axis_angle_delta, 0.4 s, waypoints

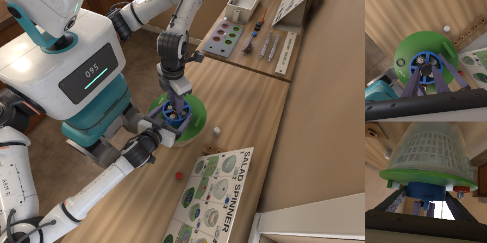R 369 110 153, -5 92 -39, -100 -6 0, 109. L 369 112 190, 1 0 -100, 90 -44 0, 35. Base. Camera 594 -219 745, -26 44 -86, 87 49 -1

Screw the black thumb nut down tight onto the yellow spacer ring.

right position: 0.0 -0.1 -0.8; rotation: -1.00 -0.05 0.05 1.4; gripper: 9.9
left position: 0.0 0.0 0.0; rotation: 0.43 0.52 -0.74 0.5; gripper: 2.9
base: 0.0 0.0 0.0
